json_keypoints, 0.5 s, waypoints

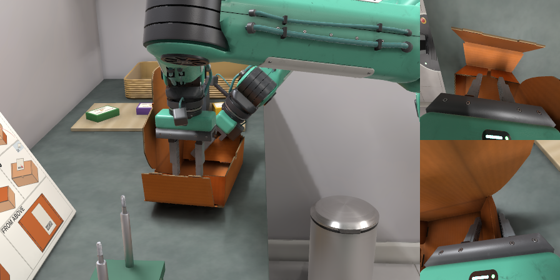R 608 -85 36, 65 13 -75, 10 -99 -9, 42. L 559 117 76, 0 1 -100, 100 9 1, 37. Base. Camera 194 1019 518, 31 -88 -36, -95 -32 -3
{"right": {"points": [530.2, -101.0, 125.7, 604.9, -54.8, 38.3, 610.8, -116.1, 32.8]}, "left": {"points": [558.2, 115.6, 196.3, 587.2, 119.8, 76.5, 530.3, 114.5, 76.1]}, "base": [0.0, 0.0, 0.000]}

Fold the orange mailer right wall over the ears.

{"right": {"points": [530.8, -96.9, 122.4, 606.5, -57.9, 32.4, 612.2, -119.4, 31.7]}, "left": {"points": [557.1, 116.0, 187.0, 585.7, 120.0, 66.9, 527.8, 114.5, 67.0]}, "base": [0.0, 0.1, 0.000]}
